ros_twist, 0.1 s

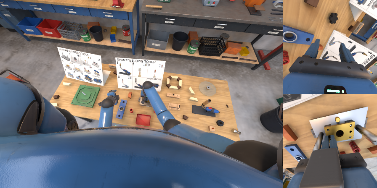R 461 27 66, 0 0 -100, -3 -100 0, 8. L 421 282 137, 63 12 -77, 71 31 63, 65. Base. Camera 90 10 923, 43 7 -90, 17 -99 0

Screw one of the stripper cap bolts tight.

right_twist: {linear: {x: 0.000, y: 0.000, z: 0.000}, angular: {x: 0.03, y: 0.01, z: -0.24}}
right_gripper: {position: 0.000}
left_twist: {linear: {x: 0.000, y: 0.000, z: 0.000}, angular: {x: 0.00, y: 0.00, z: 0.00}}
left_gripper: {position: 0.065}
cmd_vel: {linear: {x: 0.000, y: 0.000}, angular: {z: 0.00}}
